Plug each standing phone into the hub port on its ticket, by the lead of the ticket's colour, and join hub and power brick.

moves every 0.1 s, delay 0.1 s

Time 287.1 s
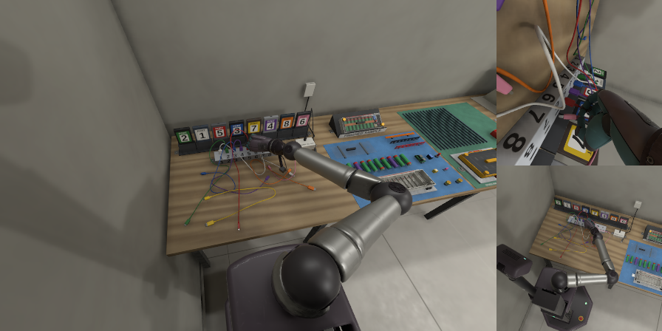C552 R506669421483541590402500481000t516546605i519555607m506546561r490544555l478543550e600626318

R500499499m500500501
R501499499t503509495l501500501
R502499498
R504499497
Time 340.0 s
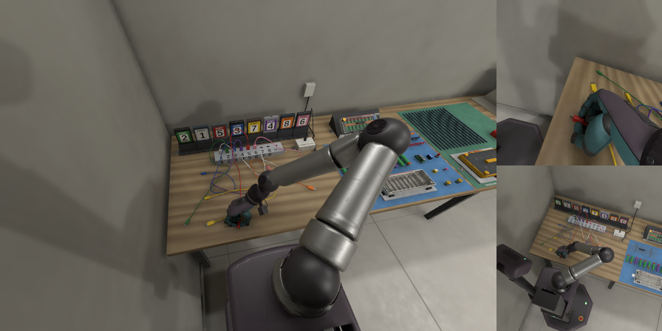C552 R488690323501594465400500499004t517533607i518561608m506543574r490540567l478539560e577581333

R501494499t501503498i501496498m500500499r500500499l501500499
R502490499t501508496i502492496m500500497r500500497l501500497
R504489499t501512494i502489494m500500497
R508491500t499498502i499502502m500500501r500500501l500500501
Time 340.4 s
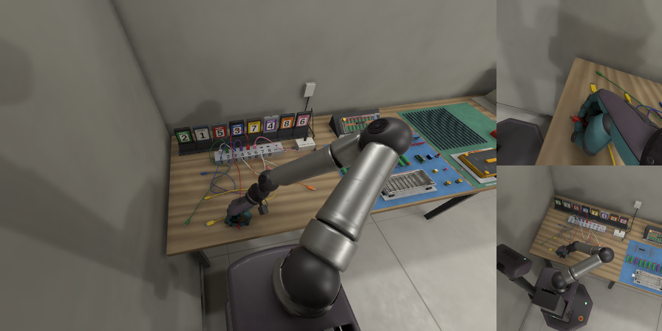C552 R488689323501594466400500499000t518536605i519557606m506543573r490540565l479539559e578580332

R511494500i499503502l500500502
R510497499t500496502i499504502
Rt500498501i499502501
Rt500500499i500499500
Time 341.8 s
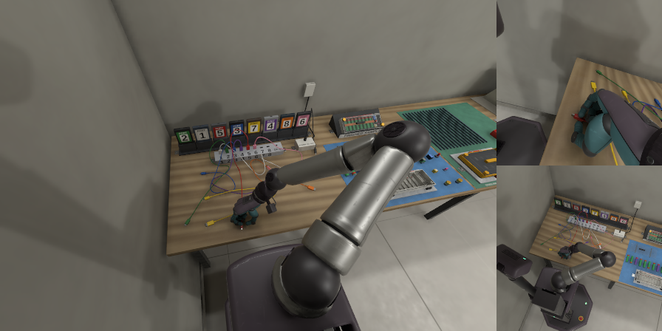C552 R494687323500594466400500499002t517535606i518559607m506543574r490540566l479539559e583579327

R501503500
R499501500i500500501
R497501500
R495501500
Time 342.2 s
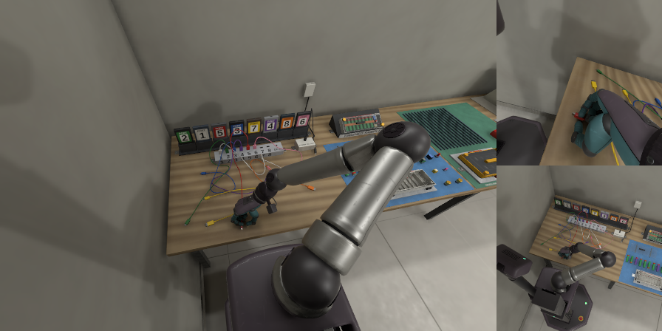C552 R494687323500594465400500499001t517535606i518559607m506543574r490540566l479539559e583579327

R494502499
R493502499i499502502
R493503499
R493504499
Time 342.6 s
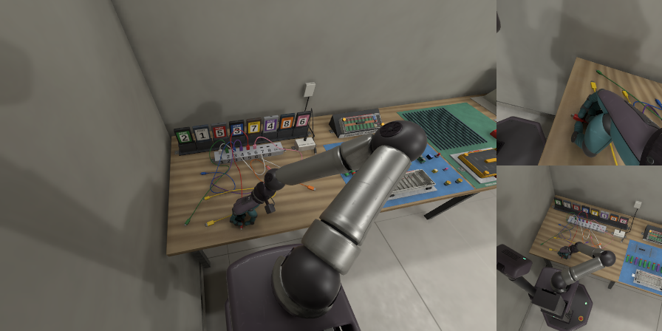C552 R492687323500594465400500499000t517535606i519557606m506543574r490540566l479539559e581579329

R494505500i499504503
R494506500
R495506500i498506504
R496506500i498507505
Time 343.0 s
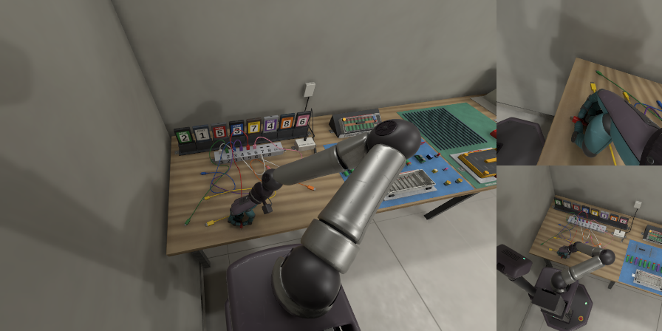C552 R491688324500594465400500499000t517535606i519556605m506543574r490540566l479539559e580580330

R498506499i499505504
R498503499i500499499
R499502499i500497498
hold
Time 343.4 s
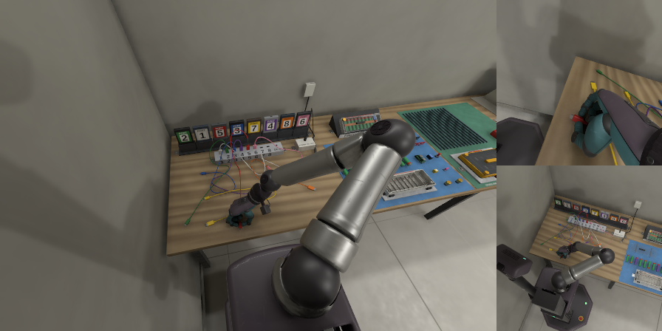C552 R490690324501594465400500499003t517535606i518562609m506543574r490540566l479539559e579581332

R500501499i500498499
hold
Rt500501499i500497499
Rt501504498i501495498m500500497r500500497l500500498
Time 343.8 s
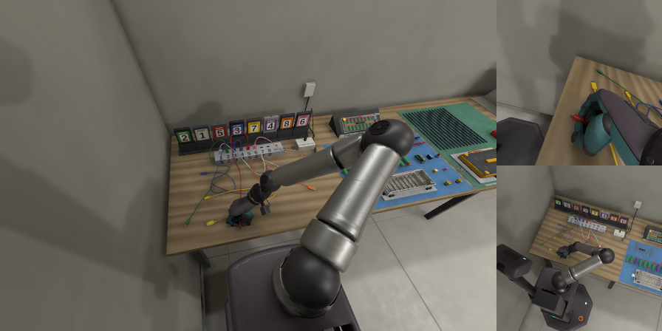C552 R490690324501594466400500499002t517535606i518560608m506543574r490540566l479539559e579581332

Rt501506497i501494497
Rt500502499i500498499m500500497r500500497l501500497
Rt500500501i500500501m500500497r500500497
Rr500500498
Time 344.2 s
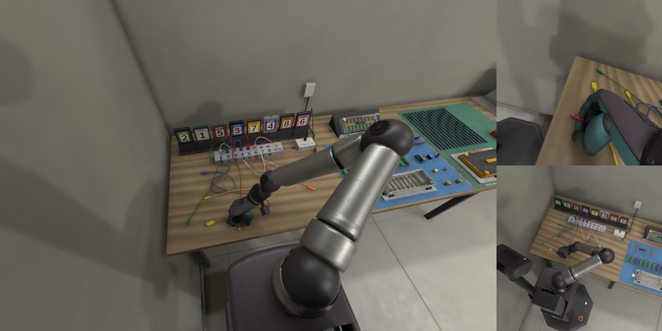C552 R490690324501594466400500499000t518537605i519557606m506543571r490540563l479539557e579582332

Rt500501500i500500499m500500501r500500501l500500501
Rt500499499i500501499
Rt500499500
Rt500499500
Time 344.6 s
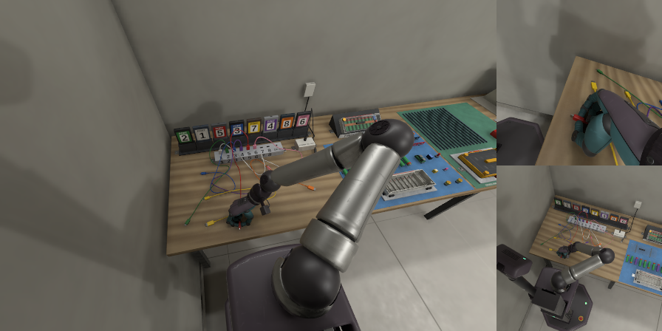C552 R490690324501594466400500499000t518536606i519558607m506543570r490540563l479539557e579581332

hold
hold
R500498499
R500497499
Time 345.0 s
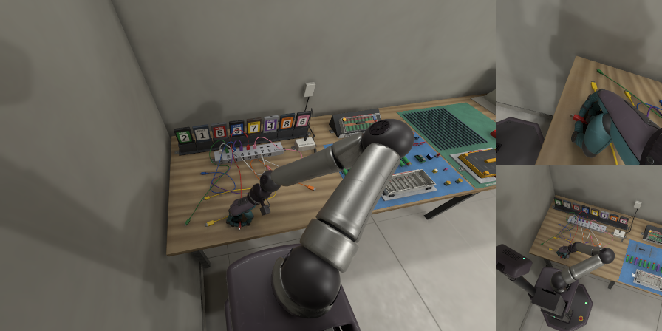C552 R490690324501594466400500499000t518536605i519558606m506543571r490540563l479539557e579582332

R500494499
R500492499
R500491499
R500491499i500501500m500500501
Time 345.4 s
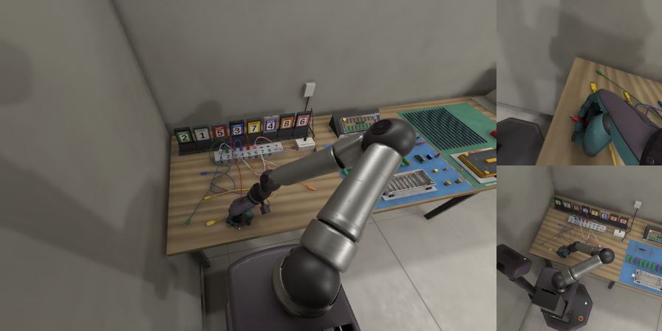C552 R490689324501594466400500499000t518535605i519558606m506543571r490540563l479539557e579580331

R500493499t500499500m500500502r500500501l500500501
Rt500498501i499502501m500500502r500500502l500500502
Rm500500502
hold
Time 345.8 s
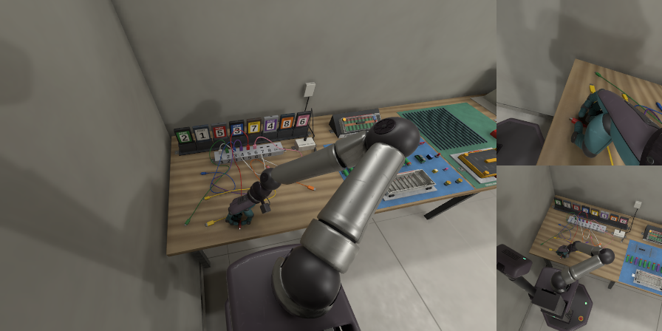C552 R490687324501594466400500499003t517534606i518560607m507543573r490540565l479539559e579579330

Rm500500501r500500501
hold
Rt500501500
R502498500t500504498i500497499r500500499
R504497500t500500499i500500501r499500500
R507497500t501503499i501497499m500500499r500500499l500500499
R509498499t501506498i501494497m500500497r500500497l500500497
R508500499t500499501i499500500m500500501r500500501l500500501
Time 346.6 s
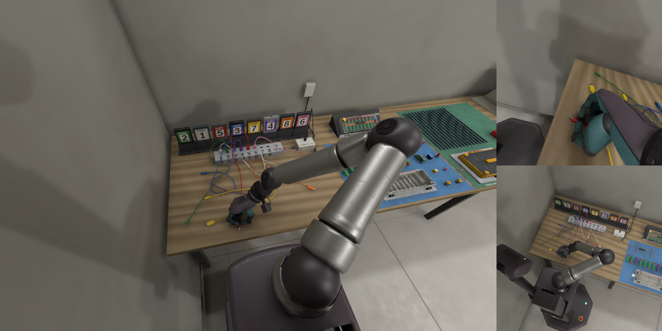C552 R491686324501594465400500499001t518535605i518559608m507543573r490540565l479539559e580578329

R506502499i499503502
R503503499r500500502l500500502
R502504500
R501504499
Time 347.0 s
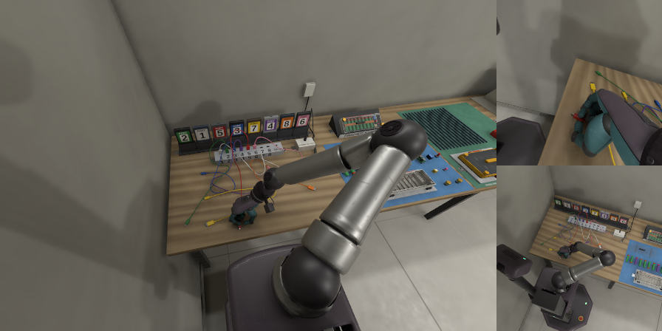C552 R493686324500594465400500499002t518535606i518559608m507543574r490540566l478539560e582579328

hold
hold
hold
R499501499
R497501499
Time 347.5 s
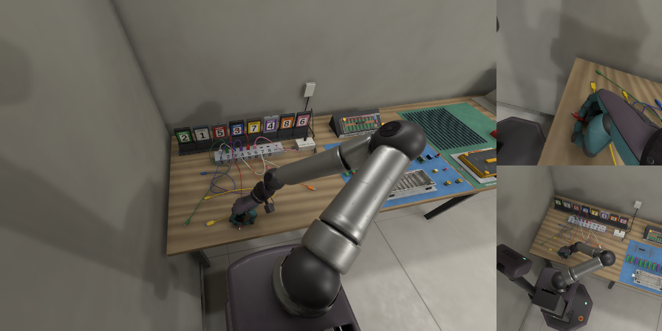C552 R493687324500594466400500499002t518534606i518559607m507543574r490540566l478539560e582579328

R495501499
R495501499
hold
hold
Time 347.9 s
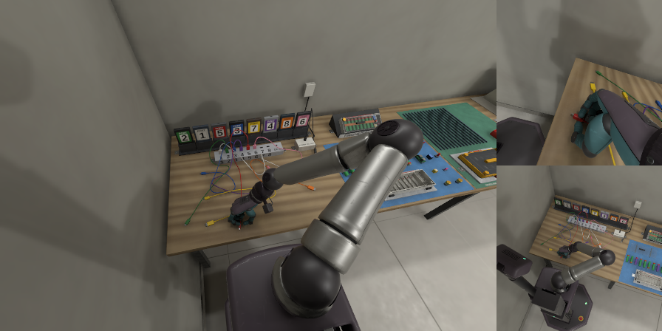C552 R491687324500594466400500499001t518534606i518558607m507543574r490540566l478539560e581579329

hold
hold
R499501499t500505500i500496501
R498501499
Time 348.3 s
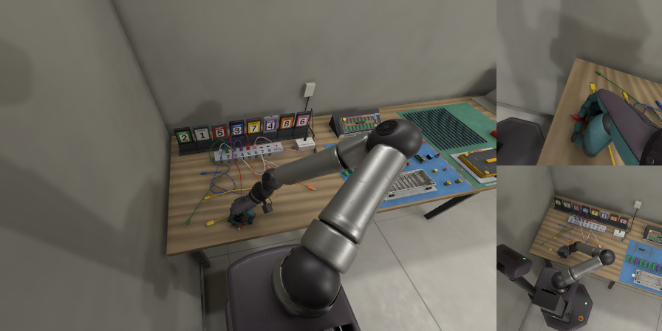C552 R491687324500594466400500499001t518535606i518558607m507543574r490540566l478539560e580579330

R497501499i500496501
R497501499t500503500i500496501
R496501498t500503500
R496501498t500499500i500501501
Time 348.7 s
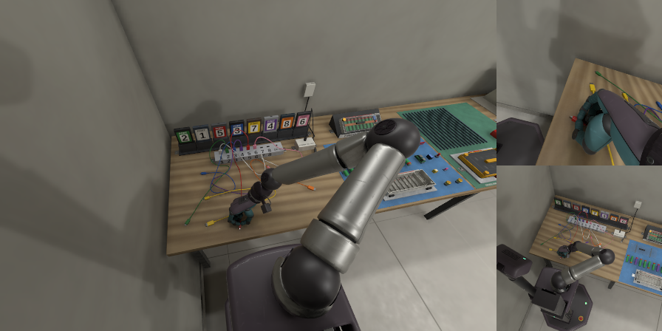C552 R490687324500594466400500499000t518539607i519553607m507543574r490540566l478539560e580579330

R496501498t501509494i501493495m500500498r500501498l501500499
R496501498t503518487i504486489m500500497r500500497l501500497
R496501499t504523482i505481485m500500497r500500497
R496502499m500500497r500500497l501500497
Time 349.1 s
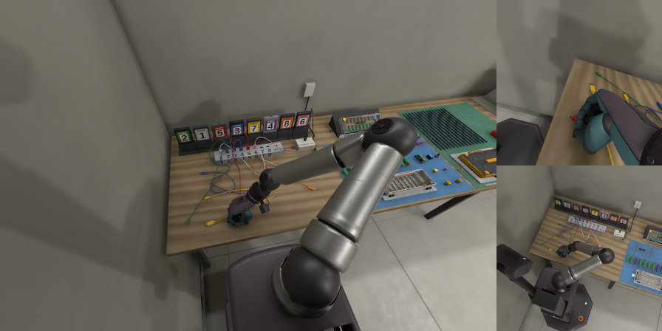C552 R489687324500594465400500499000t518541605i519551606m507543572r490540563l479539557e578579331

R497503499t504522484i505481485m500500497r500500497
Rm500500497r500500497l500500498
R499504499i505480485m500500497r500500497l500500498
Rm500500497l500500498
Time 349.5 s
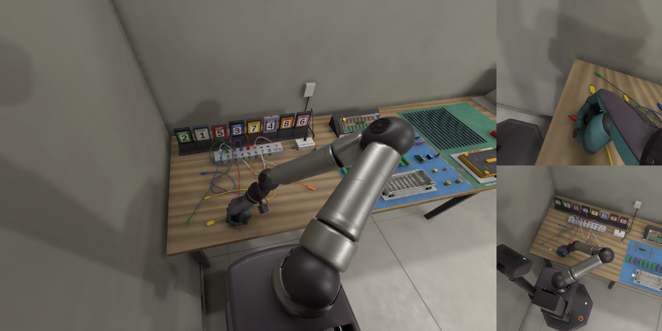C552 R488687324500594465400500499000t518541605i519551606m507543568r490540560l479539555e578580332

Rm500500497r500501497l500501498
Rt504523483m500500497l500501498
Rm500501498
Rm500501498r499501499l500501499
Rl500501499
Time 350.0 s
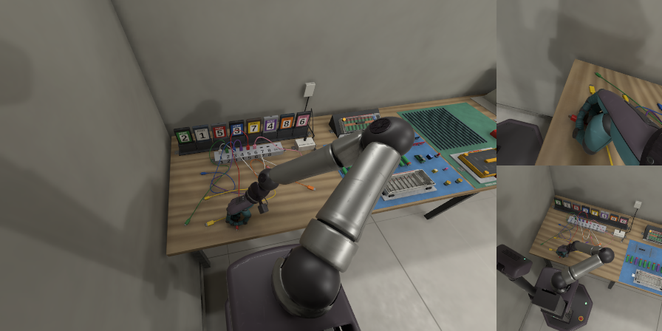C552 R488687324500594466400500499000t518541605i519551606m507544564r490541557l478541552e578580332

Rm500501499r500501499
hold
R499504499t502518489i503486490m500500502r500500501l500500501
R498504499t501507496i501496497m499500504r500499506l501498505
Rt499498501i499504502m499497508
R497504499t500497501i499505502m500499508l501498506
R497503499i499505503m500500506r500500502
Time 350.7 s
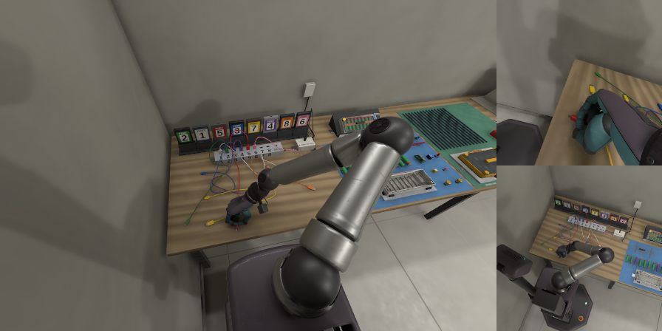C552 R487688324500594466400500499000t518540605i520551605m506544567r490541561l479540555e577580332

R497503499t500499501i499506504m500501504r500500502l500500502
R497502499r500500502l500500501
R497502499i498506504r500500502
R497503499i498506505r500500502l500500501
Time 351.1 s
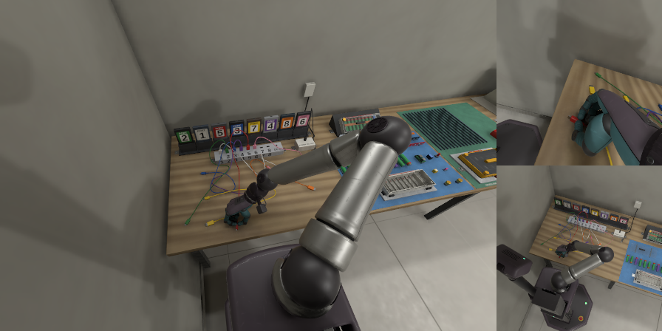C552 R487688324500594466400500499000t518537607i519554605m506543574r490541564l479539559e577580333

R497503499t499502499i498506505
Rt500502499i499504503
Rt500504498i501495497m500500499r500500499l500501499
Rt500503499i501493496m500500497r500500497l501500498
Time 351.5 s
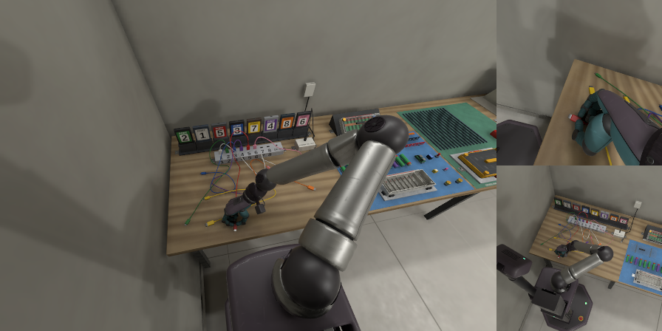C552 R486688324501594465400500499000t518539605i518560610m506544574r490541566l479539560e576580334

Rl501500497
Rt500502500i501496498m500500497r500500497
Rt500502499i501496498m500500497l500500498
Rt500503499i501496498m500500497r500500497l500501498
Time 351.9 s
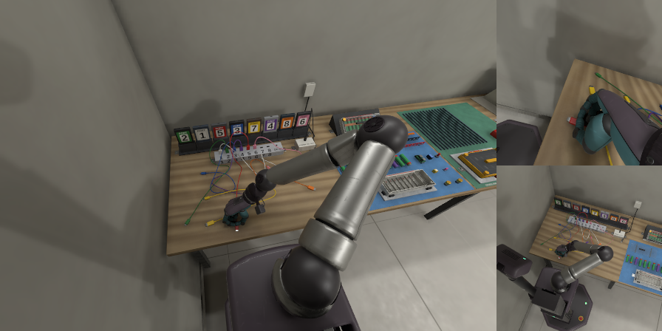C552 R486688324501594466400500499000t518542604i519555607m506543571r490540563l479539557e576580334

Rm500500497l500500498
Rt500492502i499506501m500499504r500500503l500499503
R501500499m500499504l500499503
R502500499t499493502i499505501
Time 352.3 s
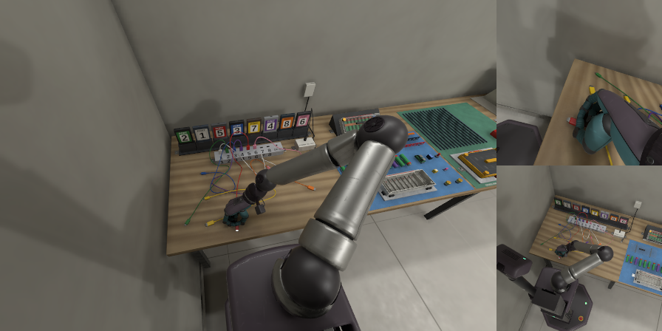C552 R486689324501594466400500499000t518541604i519555607m506543569r491540561l479539556e576580334

R503500499t499495503m500500502r500500502l500500502
R503501499t499496502m500501502r500500502
R503502499t499496502
R503503498t499496502
